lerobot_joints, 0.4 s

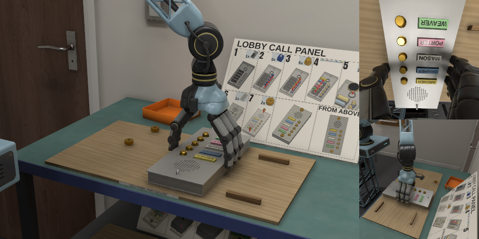R joints -3 45 -42 109 43 43 28, 614 -300 51, 0 -1 -100, -2 -100 1, 142, tips 0 -85 176, 30 81 179, 0 81 178, -30 81 179. Torso joints 530. Camera -432 -747 557, 84 41 -35, 44 -90 1
{"j1.pos": -3.1, "j2.pos": 44.7, "j3.pos": -41.6, "j4.pos": 109.0, "j5.pos": 42.7, "j6.pos": 42.7, "j7.pos": 28.0, "grip.pos": 93, "thumb_x.pos": 0.0, "thumb_y.pos": -84.5, "thumb_z.pos": 176.5, "index_x.pos": 30.3, "index_y.pos": 80.8, "index_z.pos": 178.8, "middle_x.pos": 0.0, "middle_y.pos": 80.7, "middle_z.pos": 178.4, "ring_x.pos": -30.3, "ring_y.pos": 80.9, "ring_z.pos": 178.9, "t1.pos": 529.8}

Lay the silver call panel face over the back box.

{"j1.pos": -3.1, "j2.pos": 44.7, "j3.pos": -41.5, "j4.pos": 109.0, "j5.pos": 42.7, "j6.pos": 42.8, "j7.pos": 28.0, "grip.pos": 100, "thumb_x.pos": 0.0, "thumb_y.pos": -93.2, "thumb_z.pos": 176.2, "index_x.pos": 30.3, "index_y.pos": 89.9, "index_z.pos": 178.7, "middle_x.pos": 0.0, "middle_y.pos": 89.9, "middle_z.pos": 178.4, "ring_x.pos": -30.3, "ring_y.pos": 88.9, "ring_z.pos": 178.8, "t1.pos": 529.9}
